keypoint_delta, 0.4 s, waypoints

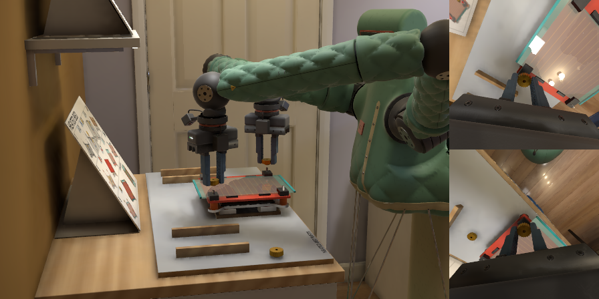R 109 393 1535, 1 100 0, 92 -1 -38, 26. L -31 390 1338, 0 100 0, 85 0 53, 27. Base. Camera 501, 0 23 97, 100 1 0

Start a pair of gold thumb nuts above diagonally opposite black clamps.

R500499500524500490476500510 L500503500479499486522499514 B500500499
